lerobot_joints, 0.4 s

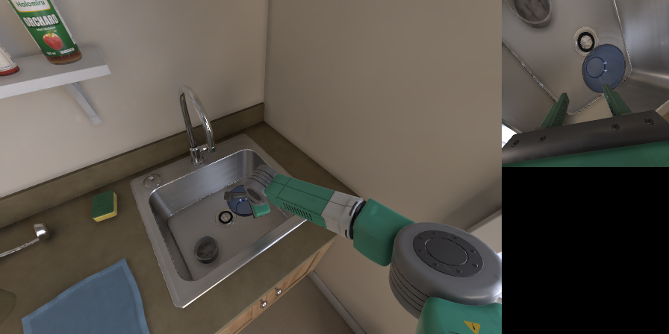R joints 62 83 -110 74 77 -53 -56, 592 -276 915, 32 -9 -94, 91 -25 33, 64. Torso joints 307. Base. Head -34 47. Camera 266 -45 1541, 56 -39 -73, -56 -83 0
{"j1.pos": 61.7, "j2.pos": 83.5, "j3.pos": -109.5, "j4.pos": 73.6, "j5.pos": 77.4, "j6.pos": -53.0, "j7.pos": -56.0, "grip.pos": 58, "t1.pos": 307.0, "forward.pos": 0.0, "left.pos": 0.0, "turn_left.pos": 0.0, "pan.pos": -34.4, "tilt.pos": 47.0}

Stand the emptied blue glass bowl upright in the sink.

{"j1.pos": 68.6, "j2.pos": 91.3, "j3.pos": -105.6, "j4.pos": 87.3, "j5.pos": 80.1, "j6.pos": -59.1, "j7.pos": -51.8, "grip.pos": 99, "t1.pos": 308.1, "forward.pos": 0.0, "left.pos": 0.1, "turn_left.pos": 0.0, "pan.pos": -34.4, "tilt.pos": 47.0}
